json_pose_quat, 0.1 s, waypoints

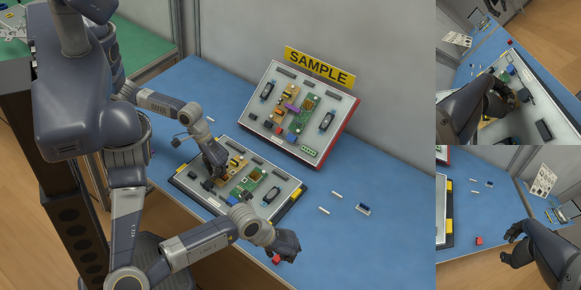R 417 -404 953, 0 0 -100, 98 -21 0, 28, tips 15 25 124, 24 68 125, 6 69 125, -10 41 66, -21 39 59. L 363 -13 871, 0 -1 -100, -50 87 -1, 5, tips 15 -36 124, 24 -56 125, 5 -56 125, -10 -43 56, -22 -42 51. Base. Camera 61 -861 1978, 24 64 -73, 94 -34 1
{"right": {"position": [0.417, -0.404, 0.953], "rotation": [0.001, 0.779, 0.628, -0.001], "gripper": 0.028, "thumb": [0.015, 0.025, 0.124], "index": [0.024, 0.068, 0.125], "middle": [0.006, 0.069, 0.125], "ring": [-0.010, 0.041, 0.066], "little": [-0.021, 0.039, 0.059]}, "left": {"position": [0.363, -0.013, 0.871], "rotation": [0.001, -0.256, 0.967, -0.003], "gripper": 0.005, "thumb": [0.015, -0.036, 0.124], "index": [0.024, -0.056, 0.125], "middle": [0.005, -0.056, 0.125], "ring": [-0.010, -0.043, 0.056], "little": [-0.022, -0.042, 0.051]}, "base": [0.000, 0.000, 0.000]}

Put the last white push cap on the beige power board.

{"right": {"position": [0.417, -0.403, 0.953], "ring": [-0.010, 0.041, 0.065]}, "left": {"position": [0.362, -0.015, 0.871], "gripper": 0.000, "thumb": [0.015, -0.049, 0.120], "index": [0.022, -0.048, 0.123], "middle": [0.006, -0.051, 0.123], "ring": [-0.010, -0.044, 0.055], "little": [-0.021, -0.042, 0.052]}, "base": [0.000, 0.000, -0.001]}
